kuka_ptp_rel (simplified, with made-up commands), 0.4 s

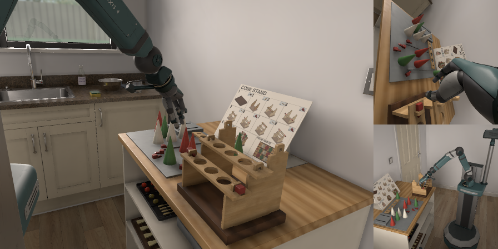R joints 59 18 115 5 -27, 341 -474 218, -17 -25 -95, 79 -61 2, 17, tips 15 24 125, 15 68 126, 6 44 75. Torso joints 722. Base. Camera -439 -244 473, 90 -30 -31, -30 -95 4

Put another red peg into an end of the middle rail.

PTP_REL {A1 -8.23, A2 10.54, A3 -4.15, A4 -9.71, A5 -8.92}
GRIP(0.1)
SET_thumb({thumb_x 0.7, thumb_y 9.4, thumb_z -1.6})
SET_index({index_x 1.1, index_y -4.2, index_z -1.2})
SET_middle({middle_x -0.2, middle_y 0.1, middle_z -2.5})
